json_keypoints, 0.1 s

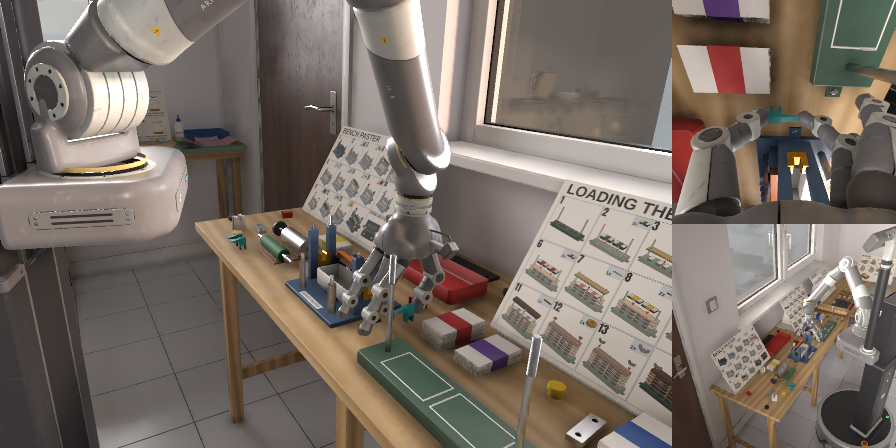R 526 -7 52, -3 -1 -100, -96 -29 3, 38, tips 0 -32 176, 30 100 174, 0 29 178, -30 106 171. Base. Camera 236 -723 463, 21 92 -32, 98 -22 2
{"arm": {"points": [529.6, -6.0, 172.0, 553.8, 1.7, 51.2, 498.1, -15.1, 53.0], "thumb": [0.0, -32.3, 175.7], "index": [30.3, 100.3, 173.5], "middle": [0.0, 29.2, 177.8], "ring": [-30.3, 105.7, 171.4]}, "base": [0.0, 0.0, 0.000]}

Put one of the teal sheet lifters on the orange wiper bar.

{"arm": {"points": [529.9, -7.1, 181.8, 546.6, -1.5, 61.1, 505.1, -14.0, 62.6], "thumb": [0.0, -28.6, 175.0], "index": [30.3, 99.7, 173.6], "middle": [0.0, 22.6, 176.1], "ring": [-30.3, 105.3, 171.6]}}
